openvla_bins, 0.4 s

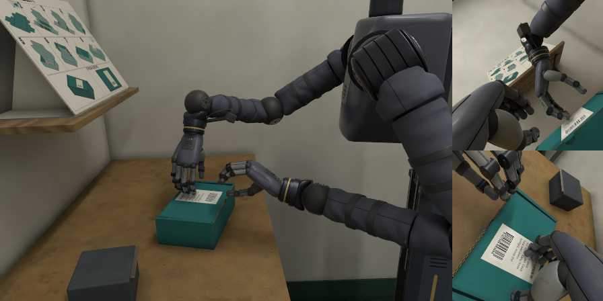R -83 89 979, 6 84 54, -30 53 -80, 57, tips 15 11 125, 21 83 125, 4 83 125, -13 84 122, -27 86 109. L 5 89 874, -86 39 34, 41 91 2, 21, tips 15 -29 125, 21 -65 125, 4 -65 125, -12 -65 121, -27 -67 109. Base. Camera 487, -4 -95 -31

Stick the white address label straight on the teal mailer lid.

132 127 144 128 128 128 152 128 128 128 128 128 128 128 128 128 128 128 128 128 128 128 128 128 128 128 128 128 56 128 128 128 128 128 128 128 128 128 128 128 128 128 128 128 128 128 128
